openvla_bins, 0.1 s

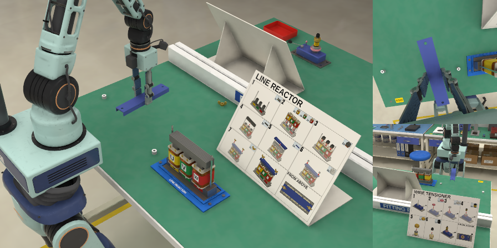R -144 -96 1793, 0 80 60, 72 42 -56, 39. Base. Camera 1165, 0 -80 -61

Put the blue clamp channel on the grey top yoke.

138 126 109 127 153 147 46 128 128 128
